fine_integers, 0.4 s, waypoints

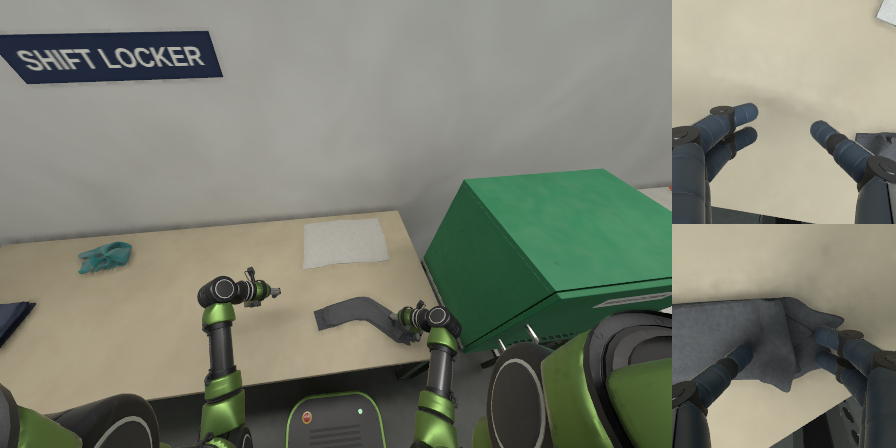R 360 -282 825, 3 4 -100, -65 -76 -5, 53, tips 0 -36 146, 12 34 147, -12 35 147. L 472 218 952, 26 1 -97, 20 -98 5, 45, tips 0 32 146, 12 -30 147, -12 -31 147. Base. Head -5 48. Camera 110 -7 1732, 67 -6 -74, -9 -100 0
36022,-28188,82537,-29010,10756,-304,5313,0,-3574,14575,1151,3439,14662,-1152,3459,14680,47243,21805,95191,30790,3269,4082,4520,0,3186,14574,1152,-3025,14668,-1151,-3063,14680,0,0,0,-875,8378

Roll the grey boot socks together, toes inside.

36022,-28188,81937,-29000,10787,-372,5365,0,-3551,14579,1152,3398,14669,-1152,3496,14684,47235,21726,95285,30812,3272,4029,4534,0,3144,14575,1151,-2951,14665,-1152,-2944,14676,24,10,0,-851,8375
